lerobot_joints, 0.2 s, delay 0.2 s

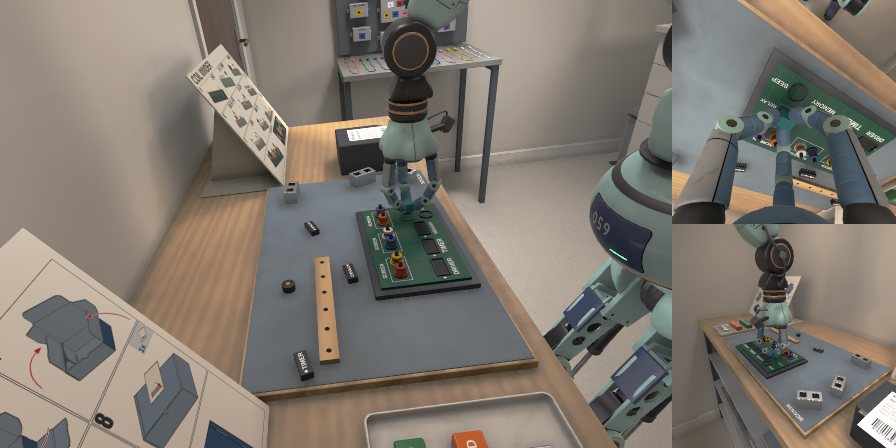R joints 5 24 115 1 34 -97, 429 -40 60, 0 0 -100, -1 100 0, 12, tips 0 -13 146, 13 7 146, -12 7 146. Torso joints 289. Base. Camera 567 591 417, -1 -85 -52, -99 7 -9
{"j1.pos": 5.2, "j2.pos": 24.4, "j3.pos": 114.7, "j4.pos": 1.4, "j5.pos": 34.0, "j6.pos": -97.2, "grip.pos": 8, "thumb_x.pos": 0.0, "thumb_y.pos": -13.2, "thumb_z.pos": 145.6, "index_x.pos": 13.0, "index_y.pos": 7.2, "index_z.pos": 145.8, "middle_x.pos": -12.3, "middle_y.pos": 6.5, "middle_z.pos": 146.2, "t1.pos": 289.5, "forward.pos": 0.0, "left.pos": 0.0, "turn_left.pos": 0.0}

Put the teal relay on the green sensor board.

{"j1.pos": 5.1, "j2.pos": 25.5, "j3.pos": 114.6, "j4.pos": 1.4, "j5.pos": 33.0, "j6.pos": -97.1, "grip.pos": 0, "thumb_x.pos": 0.0, "thumb_y.pos": 0.8, "thumb_z.pos": 138.6, "index_x.pos": -6.3, "index_y.pos": -3.1, "index_z.pos": 133.4, "middle_x.pos": 7.4, "middle_y.pos": -3.5, "middle_z.pos": 134.0, "t1.pos": 289.4, "forward.pos": -0.1, "left.pos": 0.0, "turn_left.pos": 0.0}
